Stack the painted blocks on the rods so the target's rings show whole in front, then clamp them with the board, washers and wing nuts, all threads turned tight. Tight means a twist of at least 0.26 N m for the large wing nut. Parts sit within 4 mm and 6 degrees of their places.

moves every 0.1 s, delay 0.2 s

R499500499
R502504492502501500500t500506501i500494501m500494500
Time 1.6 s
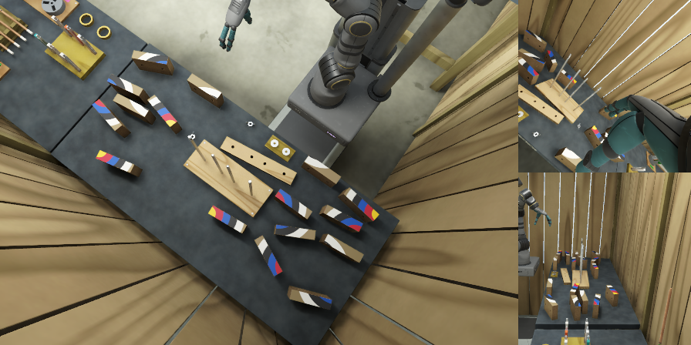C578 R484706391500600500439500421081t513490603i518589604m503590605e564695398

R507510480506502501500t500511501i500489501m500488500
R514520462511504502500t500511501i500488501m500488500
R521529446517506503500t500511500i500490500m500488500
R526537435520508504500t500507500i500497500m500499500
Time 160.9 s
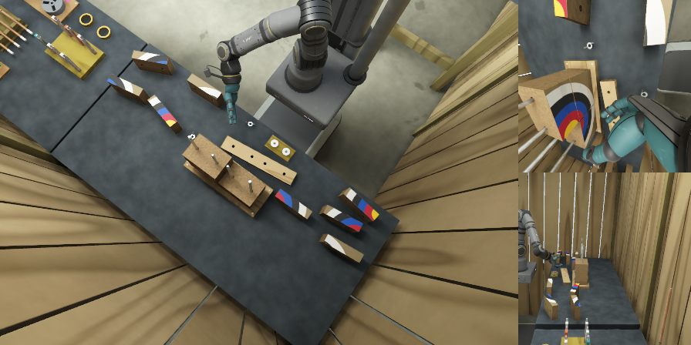C578 R475775357510499400498600499055t513506605i518573606m504573606e534699401

hold
R506503491503493502500
R514505481506486505500
R526509466510476509500e507503483
R535511455513468512500
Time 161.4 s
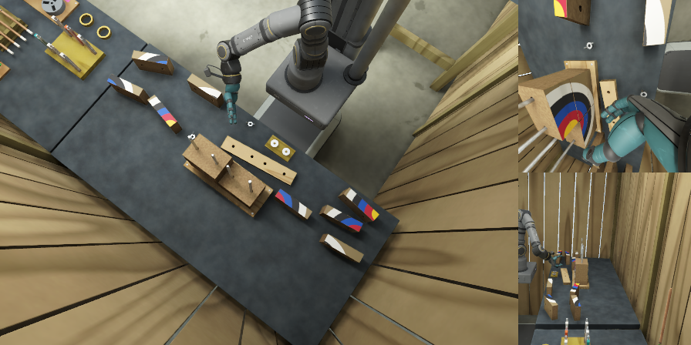C578 R476775355515501401497600501055t513506605i518573606m504573606e534699400

R543513448515463515500
R548512445516462518500
R552511446516462520500
R555509447516463522500e536508479
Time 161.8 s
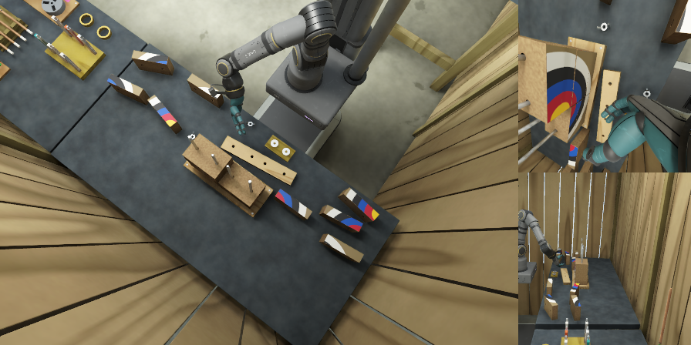C578 R489780341547520414480597512055t513506605i518573606m504573606e538700393

R558508449515463523500e542510480
R561506450514464525500
R563505451512465526500
R566505453511465527500
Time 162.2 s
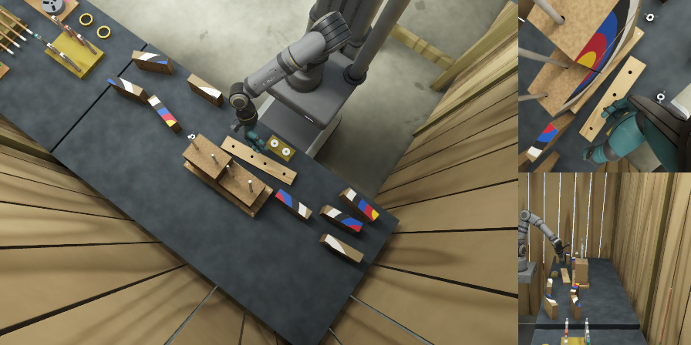C578 R507783326568547443452587514055t513506605i518573606m504573606e550703387

R568505454510465528500
R571505457509466528500
R573505459507466529500
R574505461506466529500
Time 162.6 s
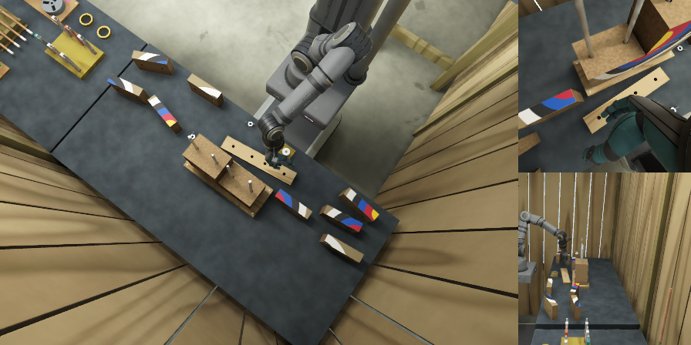C578 R525785314567569472428570502055t513506605i518573606m504573606e566709383

R575505464504466530500
R576506466503466530500
R577507469502467531500e546544502
R576507470502467531500e543550501
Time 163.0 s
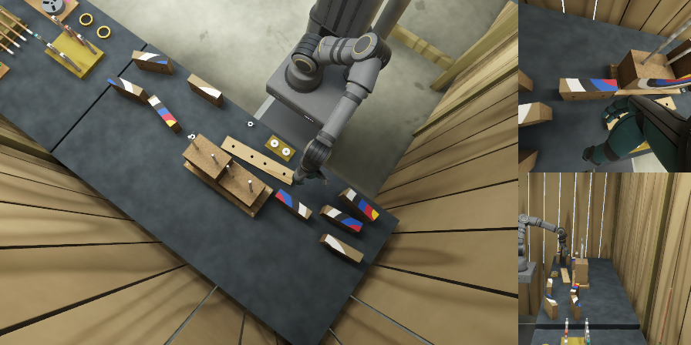C578 R551788302542591501413541473055t513506605i518573606m504573606e581719383

R576509472501467531500
R574511473501467530500
R562515478501472525500
R548517483501478519500
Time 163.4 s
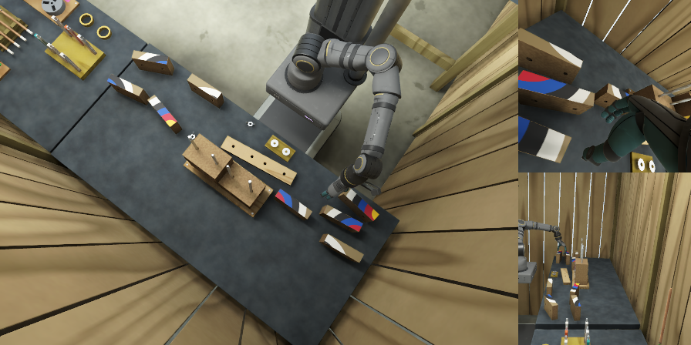C578 R570790294512599511417516447055t513506605i518573606m504573606e593735383

R528514490500487511500
R514509495
hold
hold
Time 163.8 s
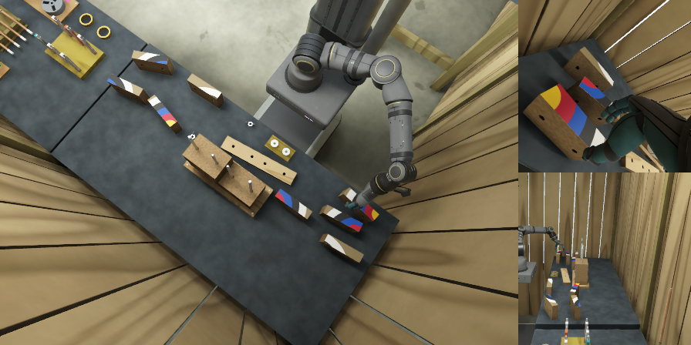C578 R585795289488598513430501429055t513506605i518573606m504573606e596743381

R499500500500500500500
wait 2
R498506501t500502500i500498500m500497500
R498512501t500504500i500496500m500495500
R498516501t500504500
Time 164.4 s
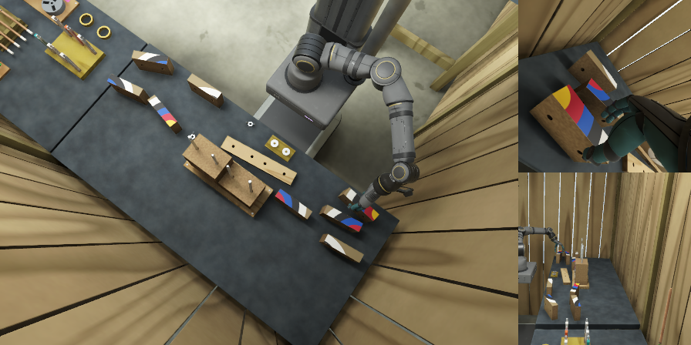C578 R585796288487598512430500428054t513506605i518573606m504572606e597744381

R499515500t500504500i500496500m500495500
R499511500t499504500i500496500m500495500
Rt499504500i500495500m500494500
Rt500504500i500495500m500494500
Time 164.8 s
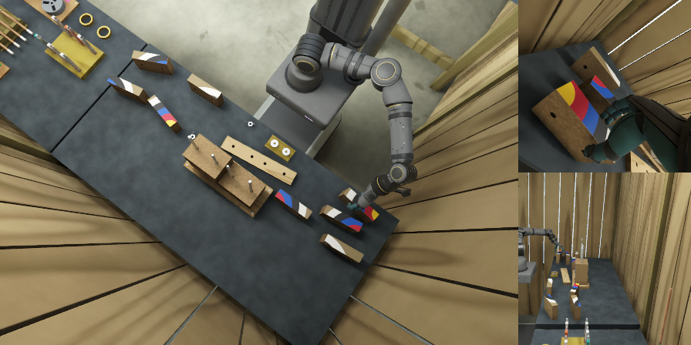C578 R585800289487598512430500428046t513510605i518569606m504567606e597746381

Rt500504500i500495500m500494500
Rt500504500i500494500m500494500
Rt500504500i500494500m500494500
Rt500505500i500494500m500500499
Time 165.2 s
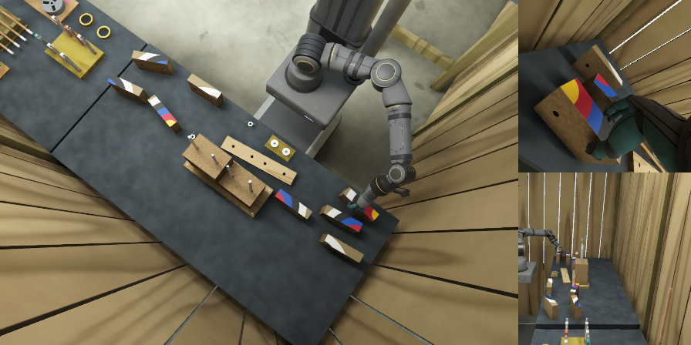C578 R585801289487598512430500428035t513514605i518563606m504560606e597746381

R499498500t500500499i500494500
R498489501501501498500t500504499i500497499m500497499
R496476501502504495500t501512498i499492498m500493499
R489456503504513488500t501521495i499488496m500491498
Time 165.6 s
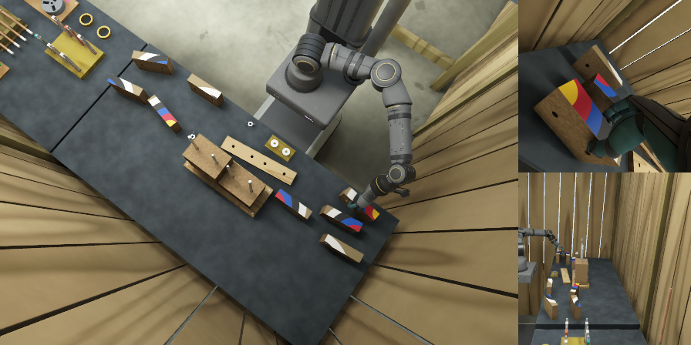C578 R585801289487598512430500428031t513514604i518558606m504559605e597746381

R482439505505522480500t502523495i499487496
R475432508506529474500i500486496m500492498e471464482
R471434510505534471500
R467441511503536471500t501522494
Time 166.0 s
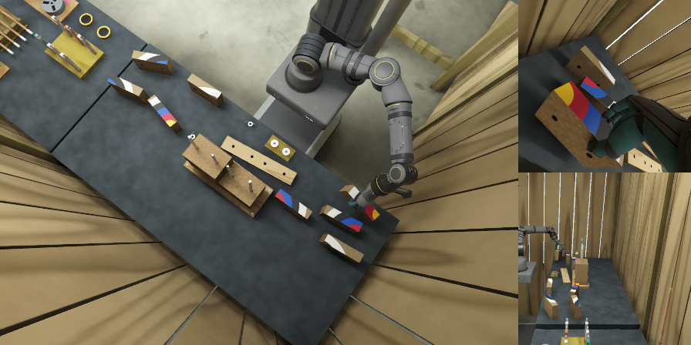C578 R583789290502599517422512439028t513516604i517557605m504557605e592737378

R465447512501538471500m500492497
R461453512499538472500
R458458513497539474500
R455463513494540476500
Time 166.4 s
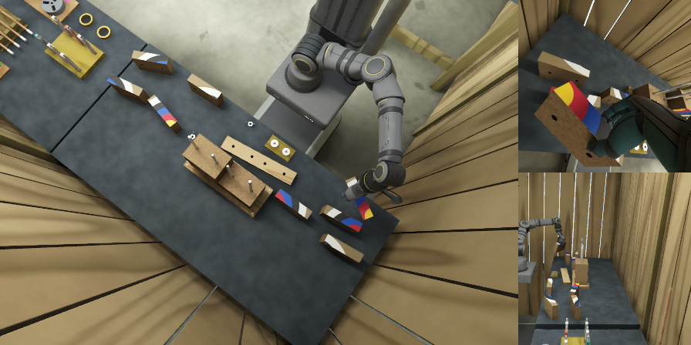C578 R575770293538592511413540472028t513516605i518557606m503557605e583727375

R452466513491541477500
R450469513488541479500
R448471513486541481500
R446472512484541484500
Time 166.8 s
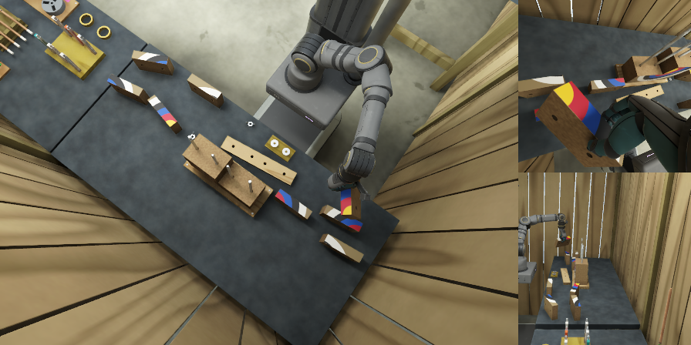C578 R560757296561576479423564508028t513517605i518557606m503557605e577718379

R445472512483541485500
R445472511481541487500e498486525
R445472511480541488500
R446472510479541489500
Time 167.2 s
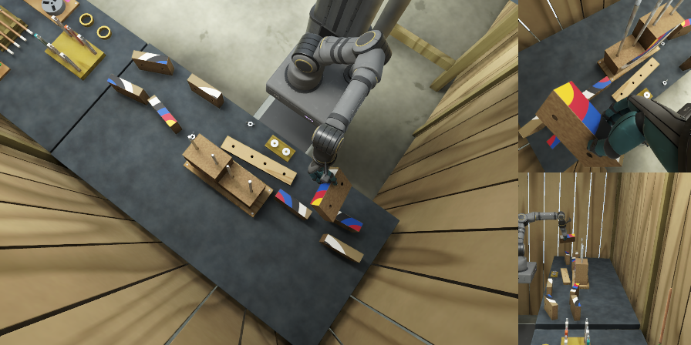C578 R546749298557561445441577524028t513517605i518557606m503557605e576713387

R445472510479541489500
R446473509478541489500
R445474509478541490500
R445477510478541490500e513511497
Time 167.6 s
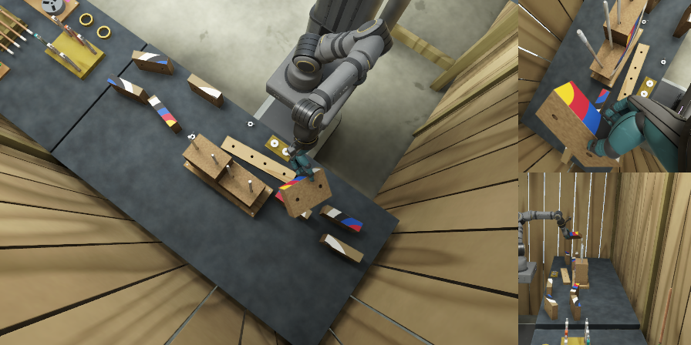C578 R526739300528536411466590526028t513517605i518557606m503557605e577712392

R444480511479541489500e512513492
R443487513479541488500
R444493514480540488500
R451502514483535490500t500521495m501491497
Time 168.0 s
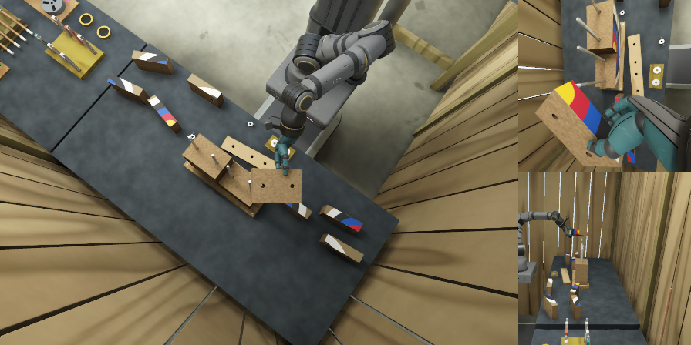C578 R508731303488514402486598515028t513517605i518557606m503557605e581715390

R461508512487528492500
R475509508492517495500
hold
R494503502498503499500
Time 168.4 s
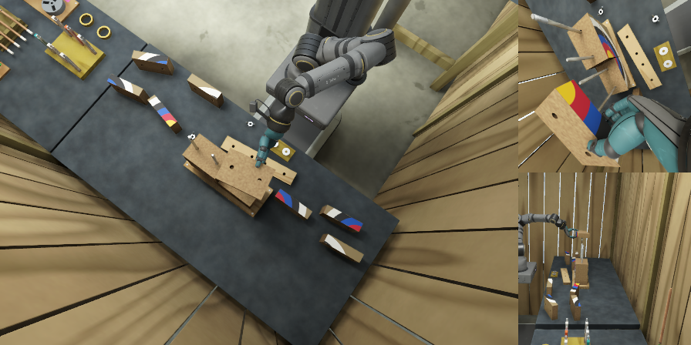C578 R494732307459502409498600503028t513516605i518557606m504557605e582718387

hold
hold
R499499500
hold
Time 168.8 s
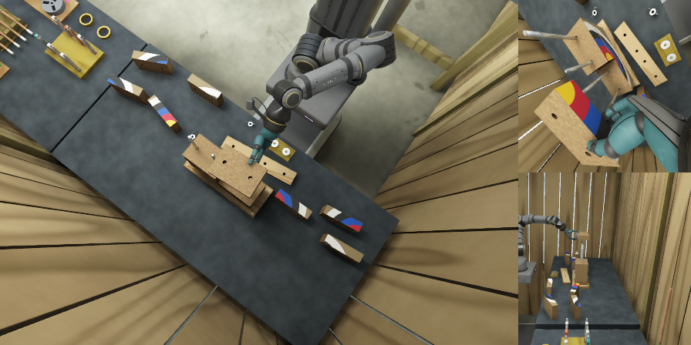C578 R492733308455500411500600500028t513516605i518557606m504557605e582718387

hold
hold
R499499500
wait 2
R499500499499502501500
R500502499499505501500
R500503498499507502500
R501504498499507502500
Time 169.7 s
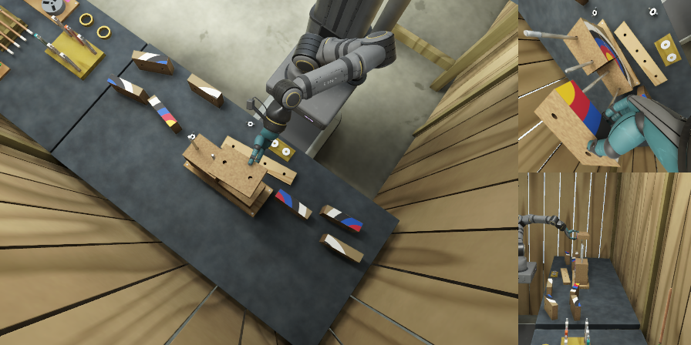C578 R492733307454500411500600500028t513516605i518557606m504557605e583719387

R500504499
R499505500
R499508501
R499512501500501500500e503504498
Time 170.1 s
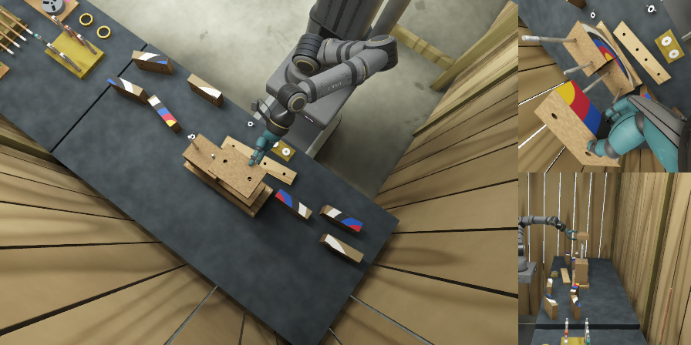C578 R492734307449498414498600499028t513516605i518557606m504557605e585722386

R499517500e504504499
R499520500e503504499
R498523500e502502500
R499526500e502502501
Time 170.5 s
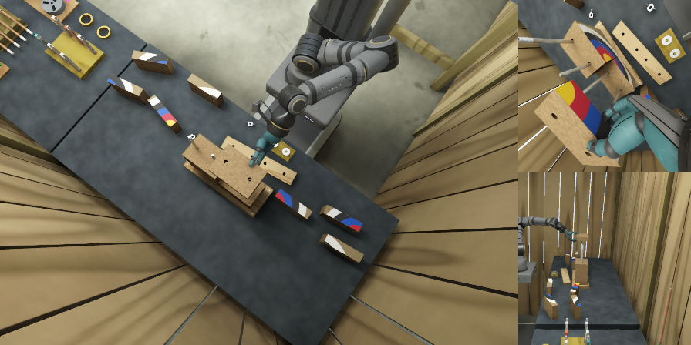C578 R492738307448498415498600499028t513516605i518557606m504557605e586723386

R499533500e502501501
R500541500e501501500
R499549500e499500498
R499556500e498501495
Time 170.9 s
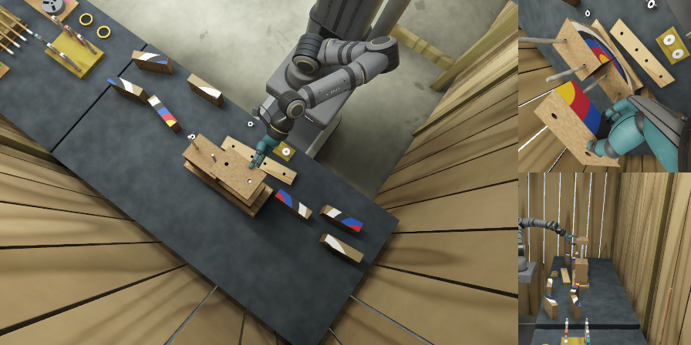C578 R492748307448498415498600499028t513516605i518557606m504557605e587723386

R499560500500500500500e497504490
R499562500e499511484
R499559501e501517479
R499553501e503522477
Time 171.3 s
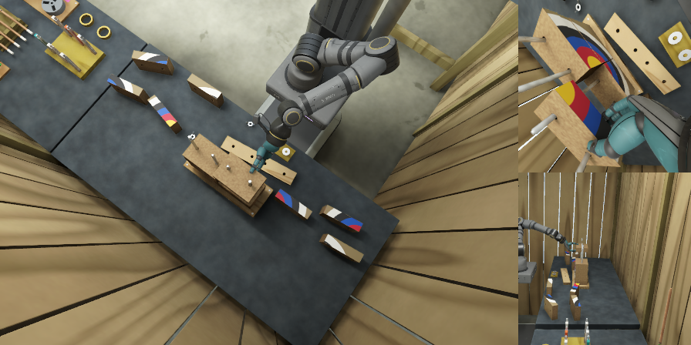C578 R492764307448497415498600499028t513516605i518557606m504557605e586724383

R499537501
hold
hold
hold
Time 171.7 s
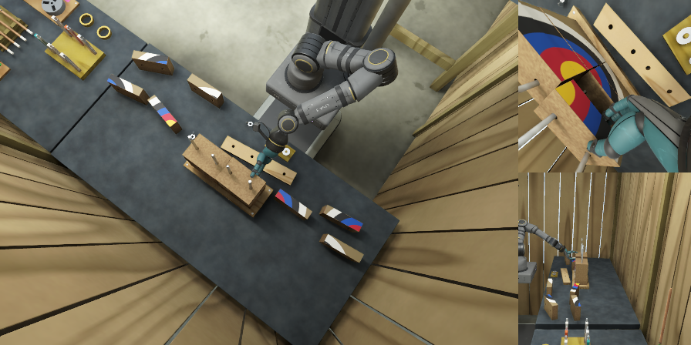C578 R492779307448497415497600499028t513516605i518557606m504557605e587730378

hold
hold
Re497496501
Re493489504
Re489482506
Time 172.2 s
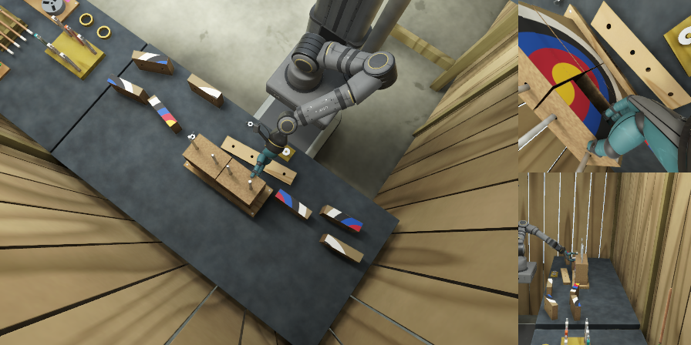C578 R492780307448498415498600499028t513516605i518557606m504557605e587730377

R500501501t500514497i499492498m500494498e489481507
R502502503t500502500i500499500m500499500
R503504505t500499500i500501500m500501500
R504505507t500499500i500501500m500502500
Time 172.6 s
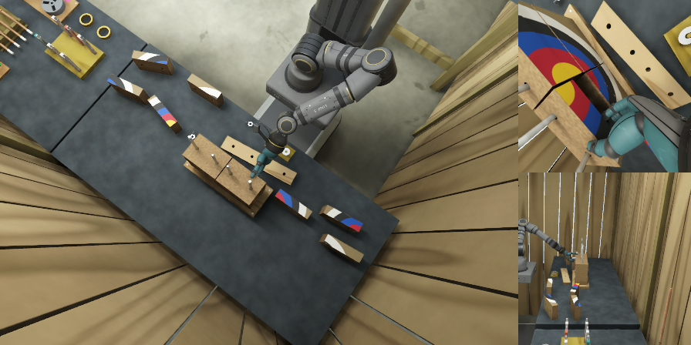C578 R493780307448498415498600499029t513516605i518557606m504557605e584725379

R504506507t500498500i500502500m500502500
R505505508t500498500i500502500m500502500
R505504508t499494499i500509499m500508499
R504503507t499490500i500514499m500513500
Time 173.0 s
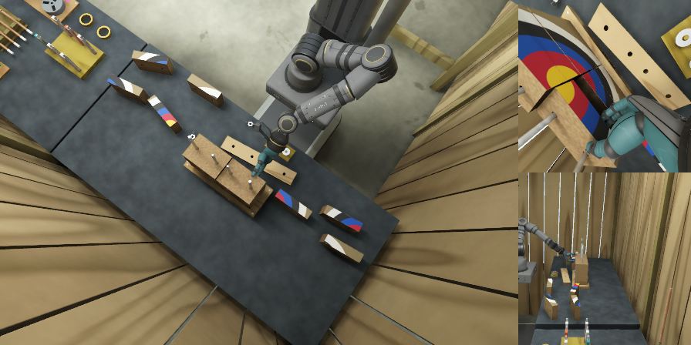C578 R494782309448498415497600499033t513514605i518560606m504559606e585726380

R504502507t500493500m499511500
R505501508i499507500m499507500
R507498509499500497500i499502500
R510492508497501489500
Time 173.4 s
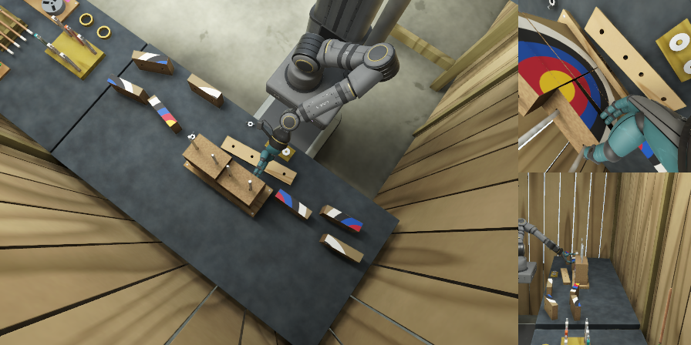C578 R496783311448498415497600499054t513506605i518572605m504571606e587726382

R512486505495503479500t500501500i500499500
R514481499491507469500
R515480493488510462500e454451535
R517481487485515459500e458462530
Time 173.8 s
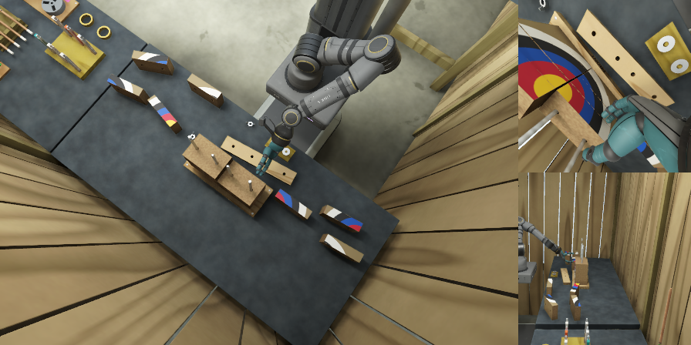C578 R499781313447501415510599495055t513506605i517573605m503573605e582716390

R518482483484519459500e467475523
R519484479482523461500
R520488476482528465500
R521493474481532469500
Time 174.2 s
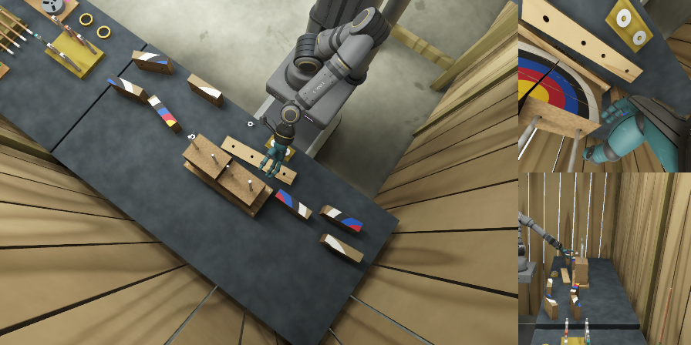C578 R504775310437514424547585476054t513506605i518573605m503573605e570706399

R522498473482536473500
R522505474483539476500
R522511474484541478500
R521517475485542480500
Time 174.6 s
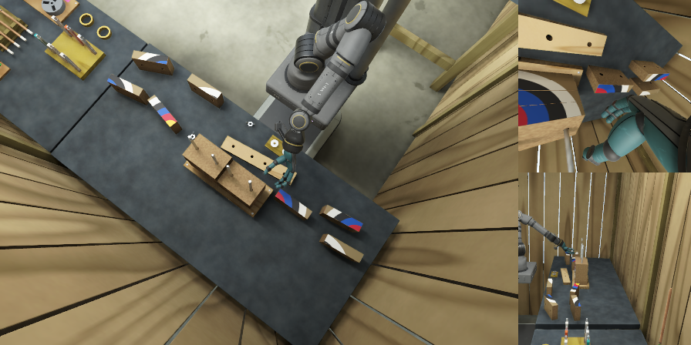C578 R510773302420524445557559443054t513506605i518573605m503573605e572707398

R521520474485542481500
R519522474484542481500
R518522474483542480500
R516521475482541480500
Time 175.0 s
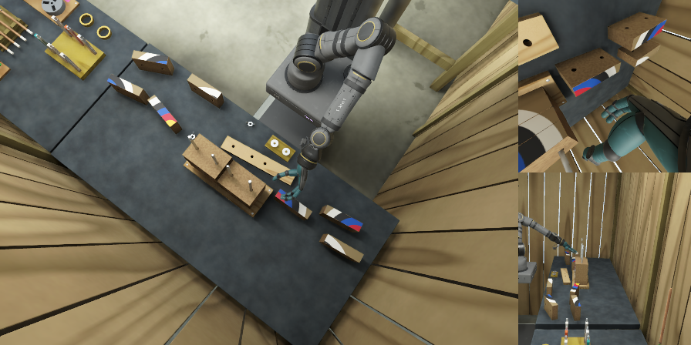C578 R516778295409536479534536413054t513506605i518573605m503573605e581716389

R515520476481541480500
R515518477481541481500
R517518479481541481500
R519518482483542482500
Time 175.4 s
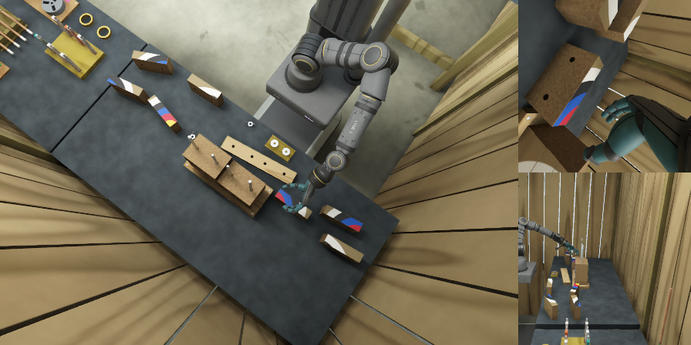C578 R522785288416554510497514401054t513506605i518573605m503573605e585727377

R521521486485540484500
R520524491489534488500
R516523495493525491500
R510516499496515495500
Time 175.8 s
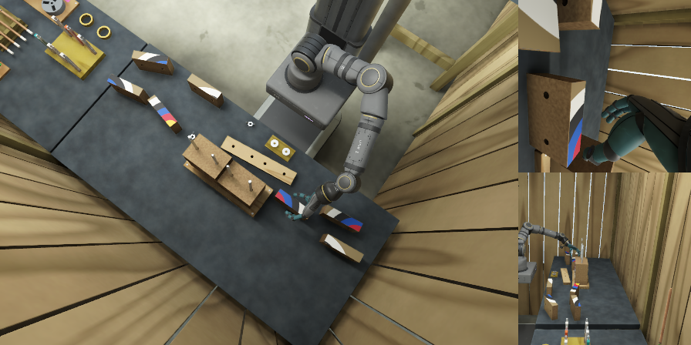C578 R529791283438572532456501410054t513506605i518573605m503573605e583738367

R504508500
hold
hold
hold
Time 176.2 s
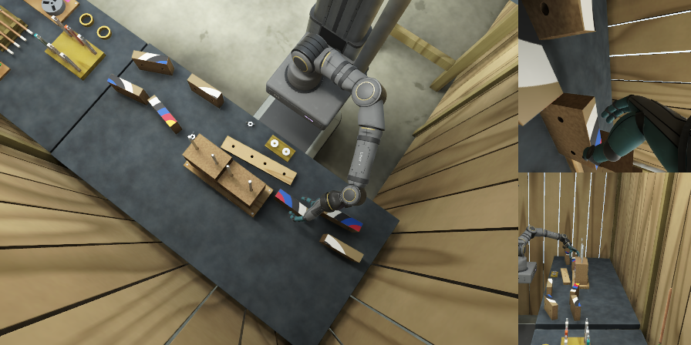C578 R533797283448576538441500419054t513506605i518573605m503573605e582742364

R499507500t500503500i500496500m500496500
R499514500i500495500m500495500
R499518500t500503500i500495500m500495500
R498517500t500503500i500495500m500495500
Rt499503500i500495500m500495500
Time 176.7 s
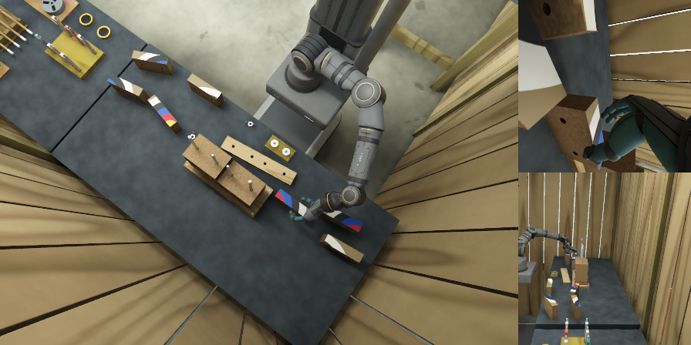C578 R533799283448577538441500419049t513508605i518569605m503569605e582744363

R499506501t499504500i500495500m500495500
Ri500495500m500495500
Rt500504500i500495500m500495500
Rt500505500i500495500m500495500
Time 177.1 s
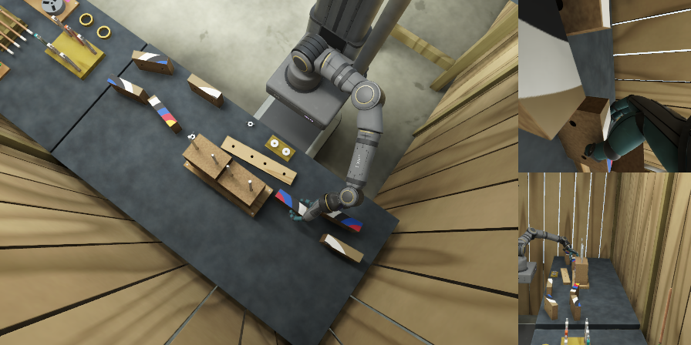C578 R532803283448576538441500419040t513512605i518564605m504564605e582745363

Ri500495500m500495500
Rt500505500i500495500m500495500
R499498500t500504499i500498499m500499499
R497489501499501498500t501512498i500494499m500497499
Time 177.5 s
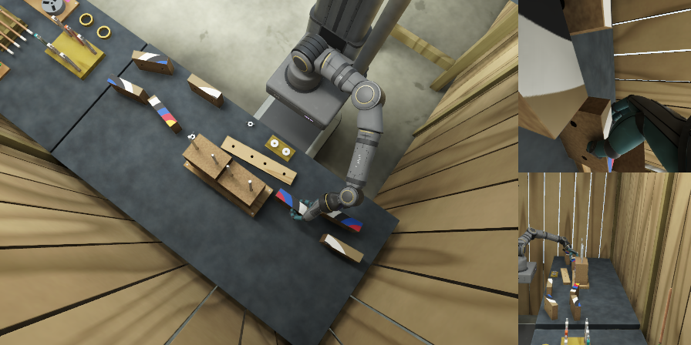C578 R532803283448577538441500419031t513515605i518559606m503559606e582745363

R494477503498504496500t501519495i500490497m500495498
R486457510494512489500t501520495i500488497m500494498
R477441517490520482500t501520495i499486496m500492497e478453508
R470432523486527475500i499486496
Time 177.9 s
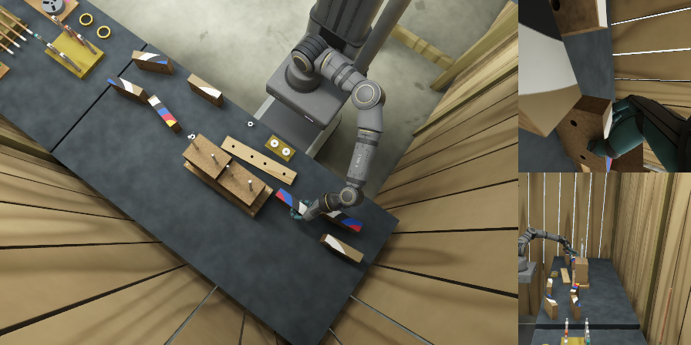C578 R532799283451578538439500421029t513517604i518558605m503559605e581742363

R467430527484530472500
R466432529483531470500
R466435530482531470500
R466436530482530469500
